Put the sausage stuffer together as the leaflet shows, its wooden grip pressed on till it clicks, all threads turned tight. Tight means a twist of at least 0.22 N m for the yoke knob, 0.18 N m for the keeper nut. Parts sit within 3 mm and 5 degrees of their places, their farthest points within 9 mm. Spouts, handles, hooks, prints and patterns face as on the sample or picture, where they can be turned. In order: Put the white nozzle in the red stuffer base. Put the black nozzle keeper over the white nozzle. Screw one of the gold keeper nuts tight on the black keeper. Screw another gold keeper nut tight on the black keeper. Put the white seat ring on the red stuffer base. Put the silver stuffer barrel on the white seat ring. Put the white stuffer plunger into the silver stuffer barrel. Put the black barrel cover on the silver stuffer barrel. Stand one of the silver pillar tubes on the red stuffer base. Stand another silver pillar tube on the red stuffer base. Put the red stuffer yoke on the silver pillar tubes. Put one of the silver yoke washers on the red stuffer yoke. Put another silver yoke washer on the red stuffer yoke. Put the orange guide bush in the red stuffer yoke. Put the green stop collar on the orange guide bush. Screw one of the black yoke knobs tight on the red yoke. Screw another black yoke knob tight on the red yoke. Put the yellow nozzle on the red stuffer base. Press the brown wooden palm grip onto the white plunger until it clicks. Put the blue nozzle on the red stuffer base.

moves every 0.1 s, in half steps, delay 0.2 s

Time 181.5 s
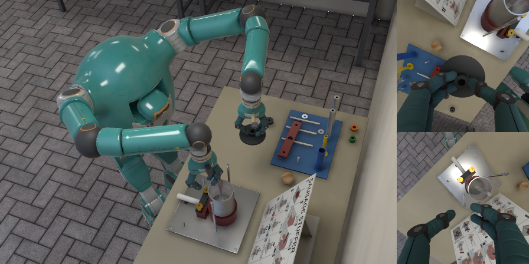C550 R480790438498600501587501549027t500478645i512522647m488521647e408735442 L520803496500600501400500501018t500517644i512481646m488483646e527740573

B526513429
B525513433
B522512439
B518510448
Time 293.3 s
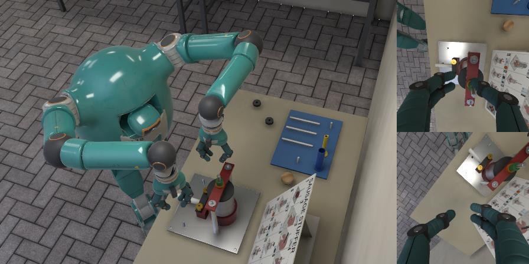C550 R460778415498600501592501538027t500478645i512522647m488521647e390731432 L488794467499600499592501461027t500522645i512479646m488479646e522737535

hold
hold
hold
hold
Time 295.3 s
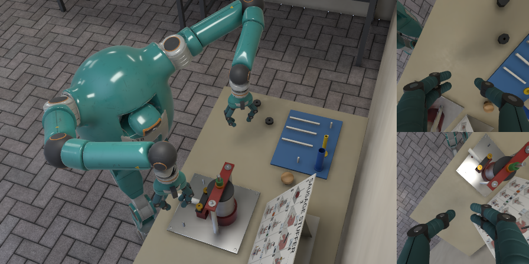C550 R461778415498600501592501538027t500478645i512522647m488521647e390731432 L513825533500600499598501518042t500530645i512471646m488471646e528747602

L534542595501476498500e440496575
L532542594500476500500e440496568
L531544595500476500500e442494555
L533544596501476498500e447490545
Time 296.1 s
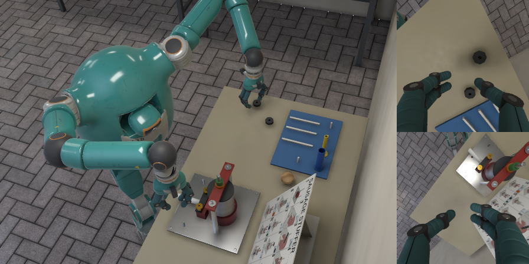C550 R461778415498600501592501538027t500478645i512522647m488521647e390730432 L528844575499600500585501553042t500530645i512471646m488471646e504744632

L513518541
L504506514
hold
hold
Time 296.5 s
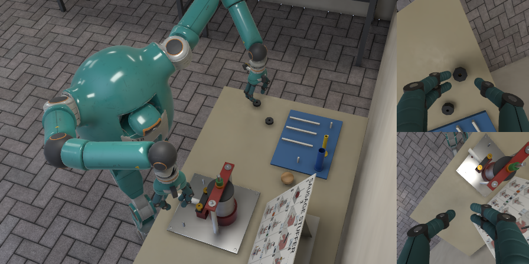C550 R461778416498600501592501538027t500478645i512522647m488521647e390731432 L532850587500600499579500561042t500530645i512471646m488471646e499743634

L499500497
hold
L499512497
L497532492
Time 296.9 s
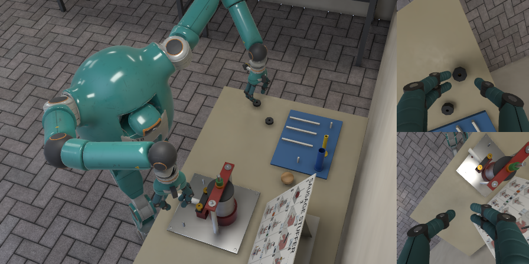C550 R461778415498600501592501538027t500478645i512522647m488521647e390731432 L533850587500600500579500561042t500530645i512471646m488471646e500743634

L497544492502498501500
L498544495
L498532499500500500500t500495500i500504500m500505500
L500514500
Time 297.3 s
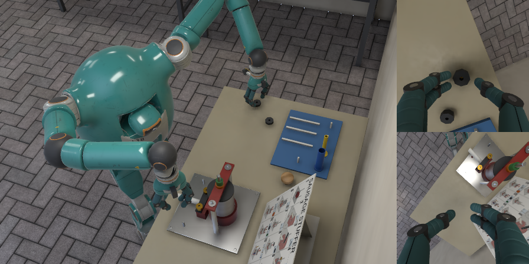C550 R461778415498600501592501538027t500478645i512522647m488521647e390731432 L532857586500600500579500561042t500530645i512471646m488471646e505744631

Lt500495500i500504500m500505500
Lt500495500i500504500m500505500
Lt500495500i500504500m500505500
Lt500499500i500504500m500501500
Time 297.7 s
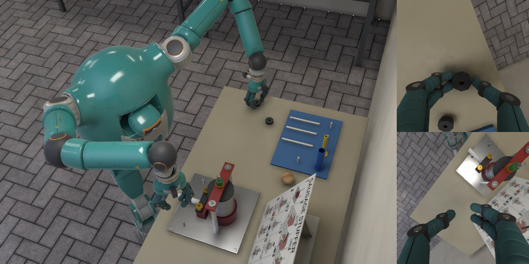C550 R461777415498600501592501538027t500478645i512522647m488521647e390731432 L532860586500600500579500561032t500525645i512475646m488476646e508745629

Lt500499500i500500501
Lt500492498i500504499m500505499
Lt500485495i500509497m500511497
Lt500482493i500513495m500514495
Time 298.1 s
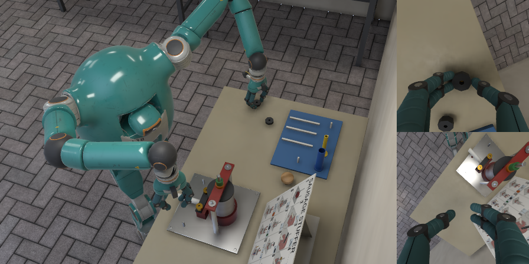C550 R461778415498600501592501538027t500478645i512522647m488521647e390731432 L532860586500600500579500561030t500524646i512476647m488477647e508745629

hold
Lt500483494i500514496m500515496
Lm500514496
L500486500e487502511
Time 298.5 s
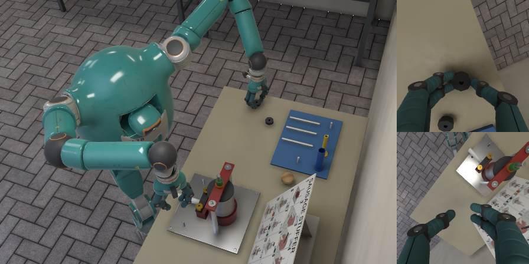C550 R461778415498600501592501538027t500478645i512522647m488521647e390731432 L532860586500600500579500561026t500521645i512477646m488479646e508745629

L499462497e470496523
L495438484e464492526
L490422463500498500500e466494521
L487412448e476496515
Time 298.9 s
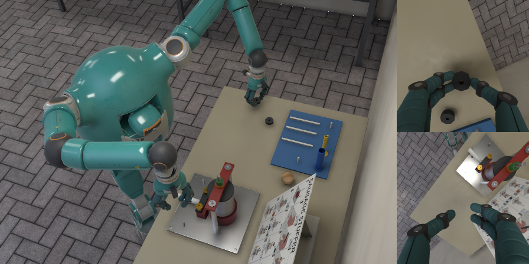C550 R461778415498600501592501538027t500478645i512522647m488521647e390731432 L532854585500600500579500561026t500521645i512477646m488479646e505745631

L486412445500498500500e487500507
L488410442500496500500e495502504
L487412443e509506496
L485412442499498502500
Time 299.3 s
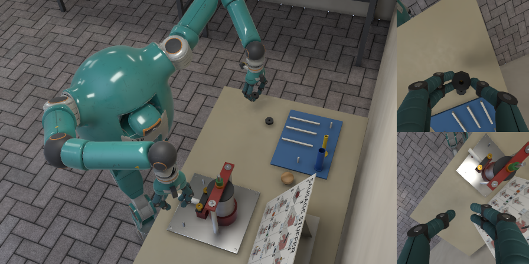C550 R461777415498600501592501538027t500478645i512522647m488521647e390730432 L529835574501600500578499563026t500521645i512477646m488479646e499744635

L485412442499498502500
L483414442499498502500
L486416436499496502500
L484424428
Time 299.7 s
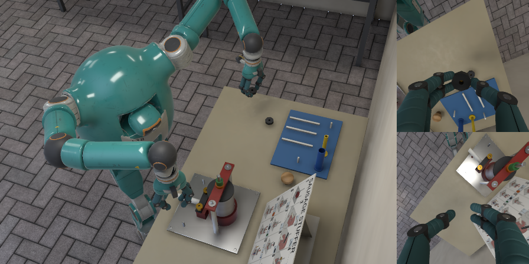C550 R461778415498600501592501538027t500478645i512522647m488521647e390731432 L525815562500600500577500564026t500521645i512477646m488479646e502744633

L479438419500498500500
L476456408500498500500
L475474401500496500500
L474488398
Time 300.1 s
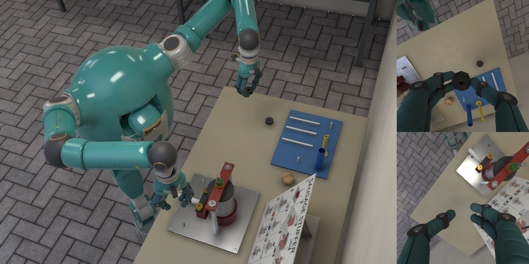C550 R461778415498600501592501538027t500478645i512522647m488521647e390731432 L521800546500600500576500566026t500521645i512477646m488479646e513744623

L473496397499498502500e555496391
L473500397499498502500
L473502397500496500500
L473508397
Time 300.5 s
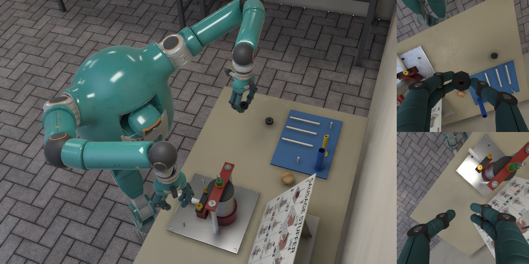C550 R461777415498600501592501538027t500478645i512522647m488521647e390731432 L515797524500600500574500567026t500521645i512477646m488479646e528743600

L473508397498498499500
L474510398498498499500e507502393
L474512398498498499500e497498394
L473516400498498499500
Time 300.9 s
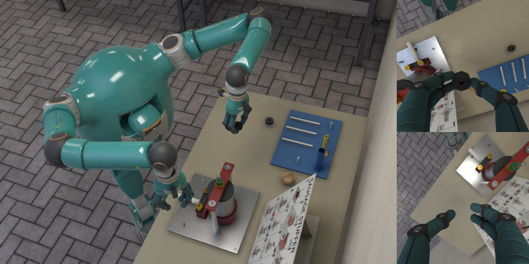C550 R461778415498600501592501538027t500478645i512522647m488521647e390730432 L508799501500600501573500569026t500521645i512477646m488479646e534744574

L473518400498498499500
L475516410
L480512426498498499500
L488508453
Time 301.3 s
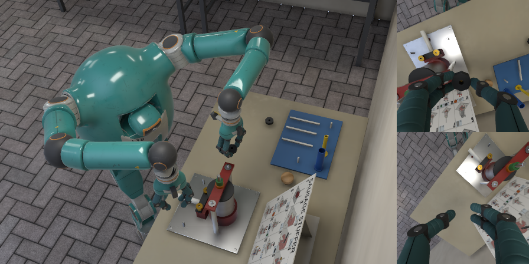C550 R461778415498600501592501538027t500478645i512522647m488521647e390731432 L502802479500600501572500570026t500521645i512477646m488479646e531745551

L495504479
hold
hold
hold
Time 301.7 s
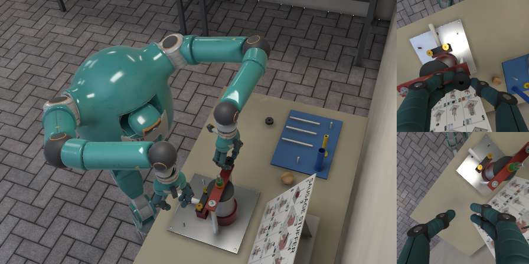C550 R461778415498600501592501538027t500478645i512522647m488521647e390731432 L500804470500600500571500570026t500521645i512477646m488479646e528747540

L499502502
L496504503
L496504503497500501500
L496504503
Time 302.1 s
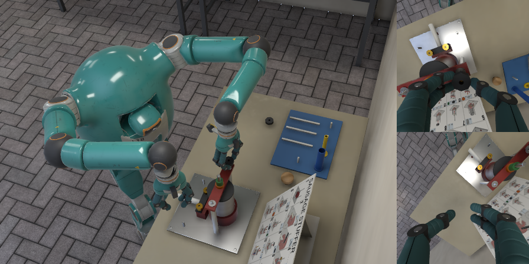C550 R461778415498600501592501538027t500478645i512522647m488521647e390731432 L500804471500600500571500570026t500521645i512477646m488479646e528747540

L496506503
L497508501
L500510500
L500510500
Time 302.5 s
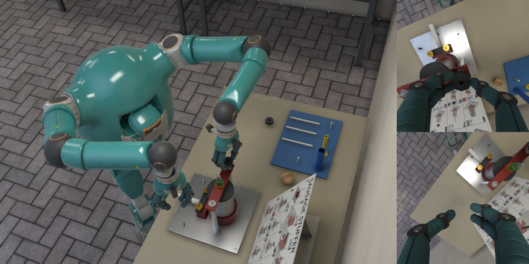C550 R461778415498600501592501538027t500478645i512522647m488521647e390731432 L499805471500600499571501570026t500521645i512477646m488479646e529747541

L499510502
L499508502
L500508500
L500510500
